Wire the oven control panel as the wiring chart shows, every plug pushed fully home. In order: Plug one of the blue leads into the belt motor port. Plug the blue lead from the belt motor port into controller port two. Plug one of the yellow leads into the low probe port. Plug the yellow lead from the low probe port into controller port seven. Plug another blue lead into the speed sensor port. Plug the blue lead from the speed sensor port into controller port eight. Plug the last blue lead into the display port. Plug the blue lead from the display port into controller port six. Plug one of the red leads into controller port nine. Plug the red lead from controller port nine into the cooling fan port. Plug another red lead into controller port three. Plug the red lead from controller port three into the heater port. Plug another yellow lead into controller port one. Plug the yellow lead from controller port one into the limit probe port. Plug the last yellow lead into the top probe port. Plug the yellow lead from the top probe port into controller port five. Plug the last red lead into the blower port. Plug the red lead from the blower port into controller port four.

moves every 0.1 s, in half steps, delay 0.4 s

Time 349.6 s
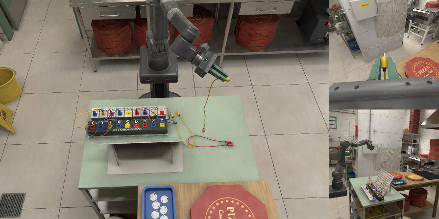C554 R562739461582538457454500411014e493714578

R498498504
hold
hold
hold
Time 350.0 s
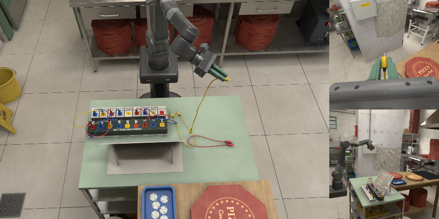C554 R562739461582538457454500411014e493714578

hold
hold
hold
hold
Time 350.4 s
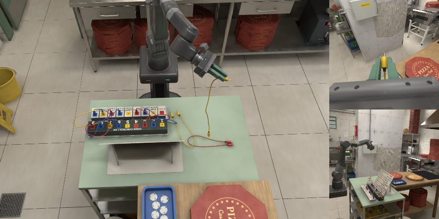C554 R562739461582538457454500411014e493714578

hold
hold
hold
hold
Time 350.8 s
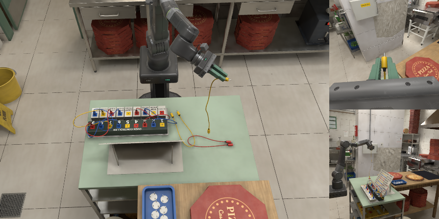C554 R562739461582538457454500411014e493714578

hold
hold
hold
hold
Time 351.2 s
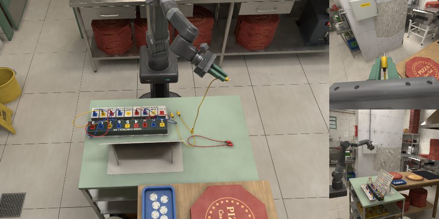C554 R562739461582538457454500411014e493714578

hold
hold
hold
hold
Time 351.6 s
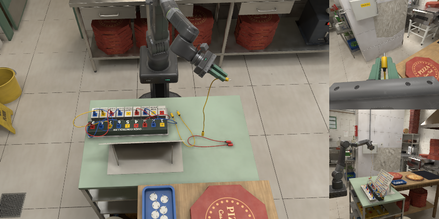C554 R562739461582538457454500411014e493714578

hold
hold
hold
hold
